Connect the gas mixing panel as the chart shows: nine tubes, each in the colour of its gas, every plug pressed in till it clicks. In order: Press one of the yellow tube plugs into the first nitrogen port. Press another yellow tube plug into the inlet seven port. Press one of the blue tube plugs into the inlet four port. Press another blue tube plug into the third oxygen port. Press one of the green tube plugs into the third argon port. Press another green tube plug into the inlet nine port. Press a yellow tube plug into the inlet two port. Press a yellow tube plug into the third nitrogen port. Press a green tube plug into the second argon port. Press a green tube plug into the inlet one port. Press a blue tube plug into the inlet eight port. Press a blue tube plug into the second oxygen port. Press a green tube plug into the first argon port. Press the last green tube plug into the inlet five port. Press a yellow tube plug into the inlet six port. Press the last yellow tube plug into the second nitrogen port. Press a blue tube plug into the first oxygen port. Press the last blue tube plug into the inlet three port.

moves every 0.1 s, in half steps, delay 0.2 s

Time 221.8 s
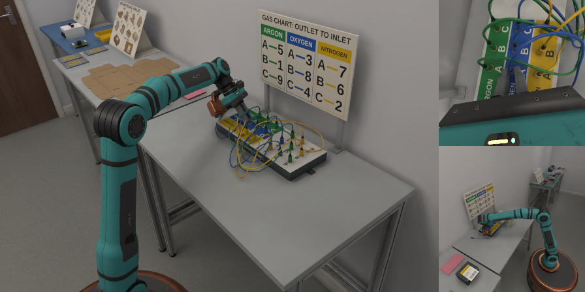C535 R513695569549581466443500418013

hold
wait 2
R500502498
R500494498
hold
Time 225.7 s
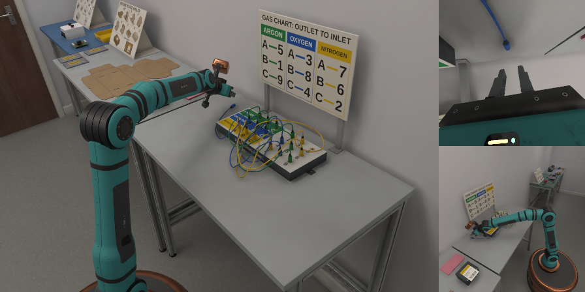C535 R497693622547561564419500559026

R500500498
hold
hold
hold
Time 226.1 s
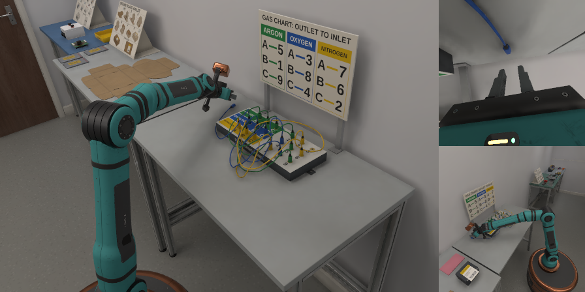C535 R498696623550557565421500562026

R502516496500498500500
R502534496
R502550496500498500500
R502548496
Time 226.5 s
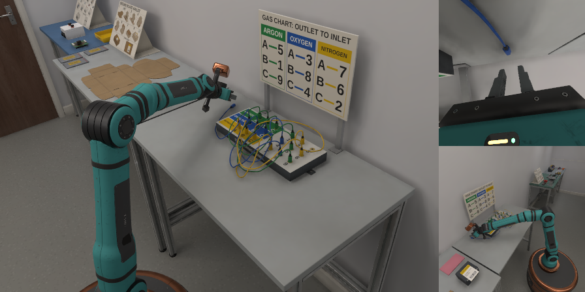C535 R498697623550557565421500561026

R500540496
R500530496
R500518498
hold
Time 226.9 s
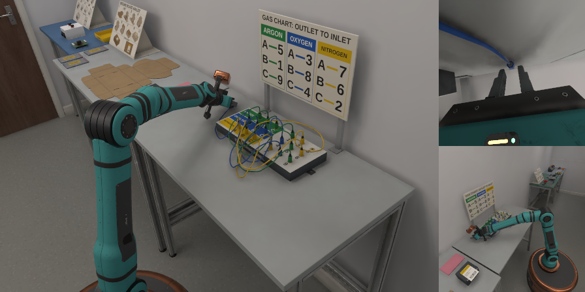C535 R499705623550557565421500561026

hold
R500498498500498500474
hold
hold
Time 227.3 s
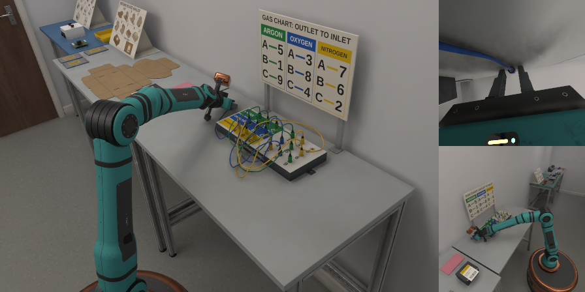C535 R499707623550557565421500561026

hold
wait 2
R500468496498506502500
R500436494494514504500
R501404484488522509500
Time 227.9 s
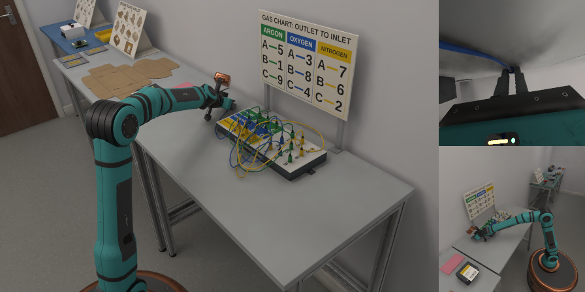C535 R499707623549557565420500560013

R502394468485530515500
R508406433481538521500
R512426399477548525500
R517444373476552529500
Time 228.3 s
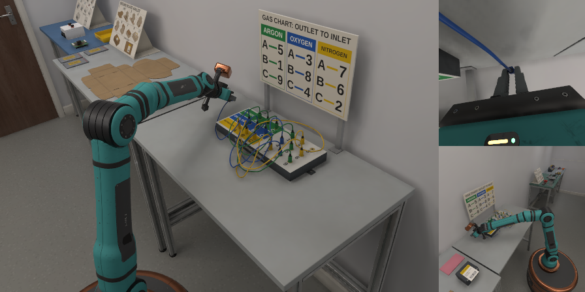C535 R499695621553563557427500568013

R516454363476556533500
R518458359480556535500
R518460357482558537500
R522462359484558539500
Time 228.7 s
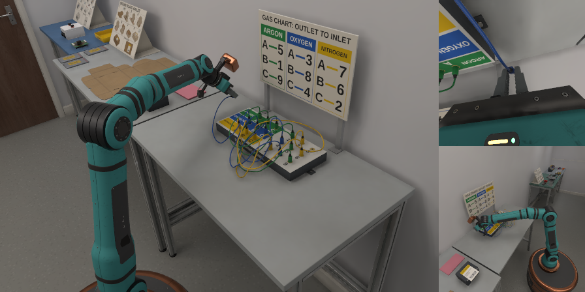C535 R501685604554577533449499586013

R526464362486558539500
R533468368490558541500
R541472373494558540500
R549476379498558540500
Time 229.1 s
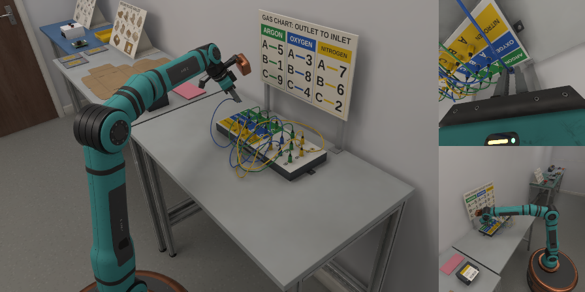C535 R504679581543590510479499598013

R558478385500556540500
R566482392504556540500
R574486398508556540500
R585490405512558539500
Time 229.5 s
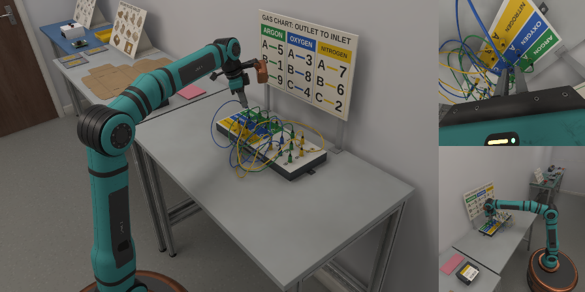C535 R512675561522598499512499599013

R591494411514558537500
R600498418516556537500
R606500424520556535500
R610500430524556533500
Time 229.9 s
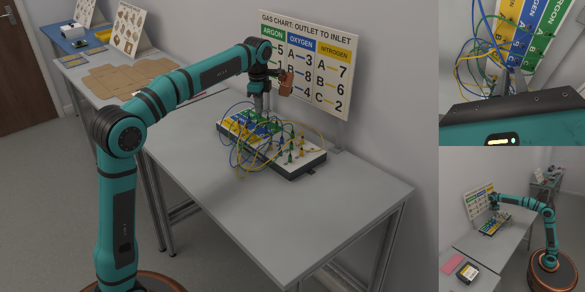C535 R525673545499600502544499590013

R612502433526556529500
R612504433530556526500
R613508435531556524500
R603524442533556522500
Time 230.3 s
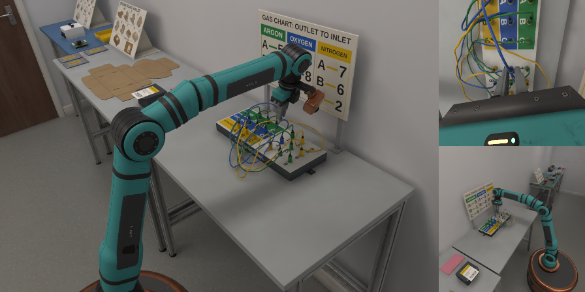C535 R542673533482597518570500571013

R589544451533554518500
R558566469529546514500
R531578482525536509500
R510576493516526505500
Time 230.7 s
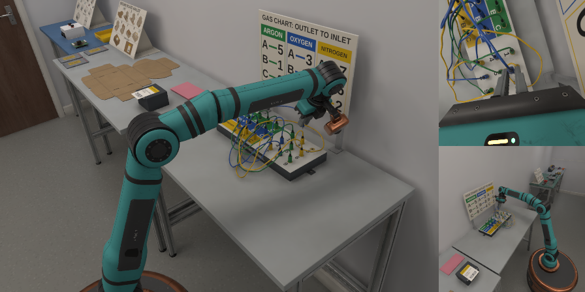C535 R560677524479589541589500545013

R500560498512518503500
R498536500506512502500
hold
hold
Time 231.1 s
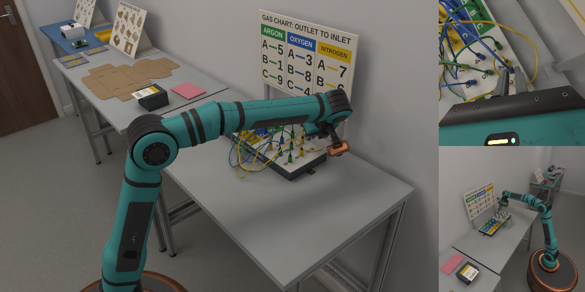C535 R564690521484582555596500529013

hold
R496498500
hold
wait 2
R496498502
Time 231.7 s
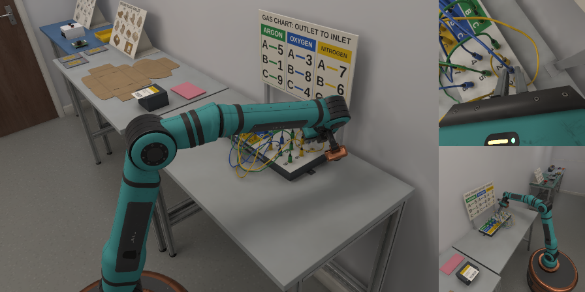C535 R564692521485581556597500526013

hold
hold
R496496500
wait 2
R504502492
R509506481
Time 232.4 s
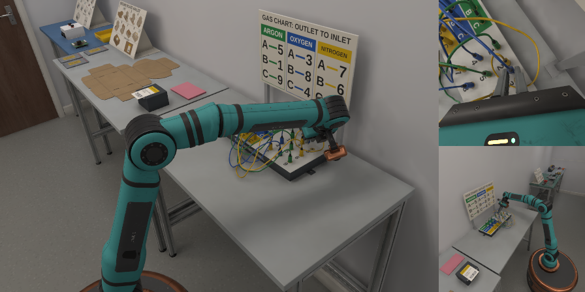C535 R564692522485581556597500526013

R514506473
R514502473
R509506479
R503512490
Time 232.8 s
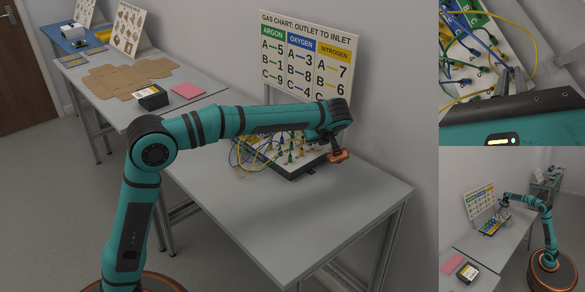C535 R566693519485581556597500526013

R500516496
R498518500
R498520500
R498522500
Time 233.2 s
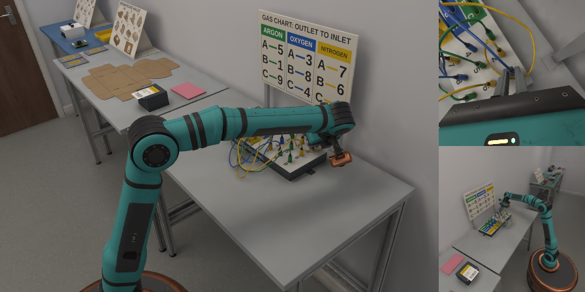C535 R567695517485581557597500526013

hold
hold
hold
R496502500
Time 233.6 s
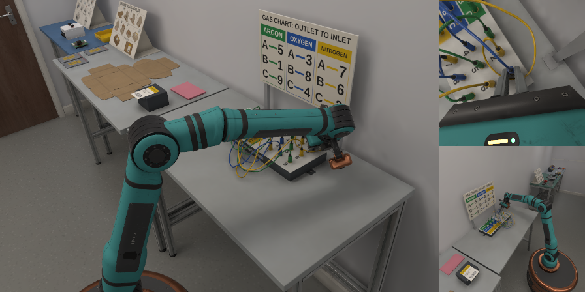C535 R567697517485580557597500526013

R496494500
R496492500
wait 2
R496492500500500500527
hold
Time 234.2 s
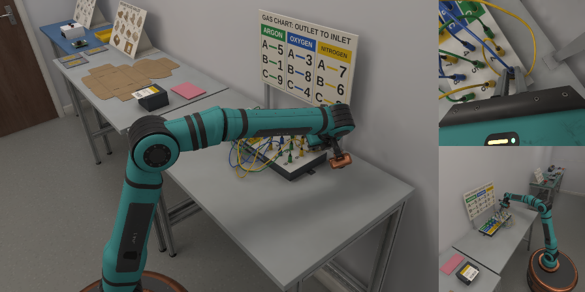C535 R567697517485581556597500526013

hold
hold
R500494500
R498468500
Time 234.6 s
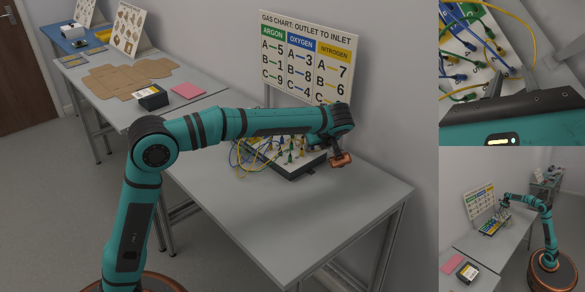C535 R567696517485581556597500526040

R498438500
R494408496498500498500
R491392488496500498500
R478388469490500497500
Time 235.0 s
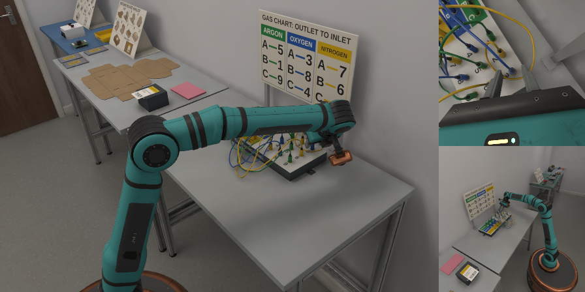C535 R567692517485581556597500526040

R463392444486500497500
R445402417480500495500
R434410398476500493500
R432422394473500491500
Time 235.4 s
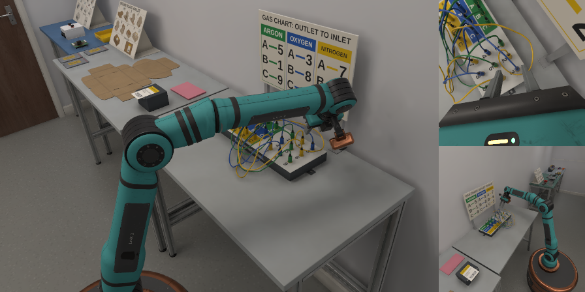C535 R564675513486584552597500526040

R436432401476498493500
R452450423478498495500
R467466448482500497500
R482482473
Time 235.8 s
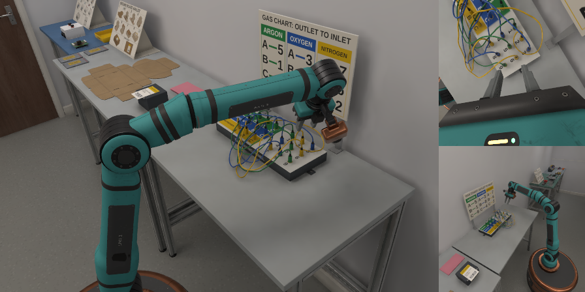C535 R554661496490591541597499526040

R489492489494500498500
hold
hold
hold
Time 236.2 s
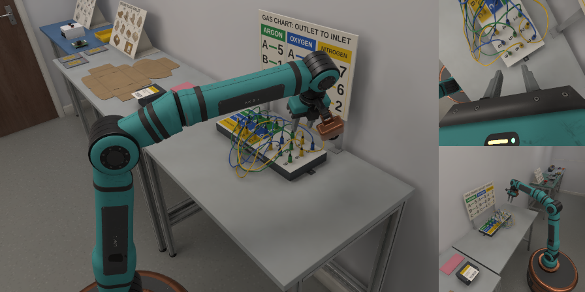C535 R550657489491594533597500526040

hold
hold
hold
hold
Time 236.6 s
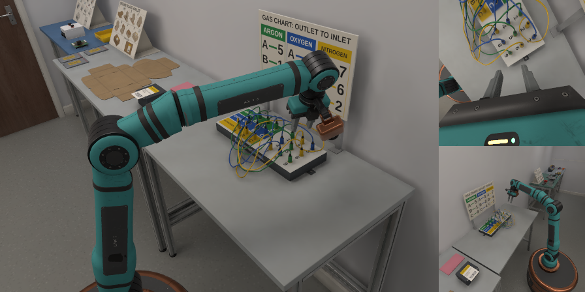C535 R550657489491594533597500526040

hold
hold
hold
hold
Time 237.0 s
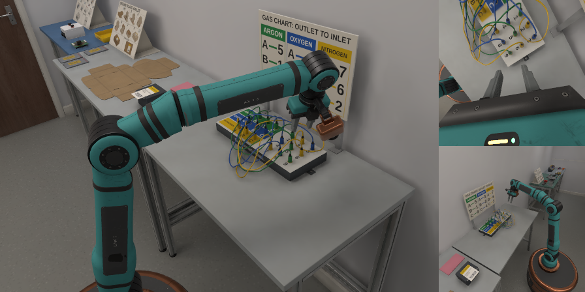C535 R550657489491594533597500526040

done
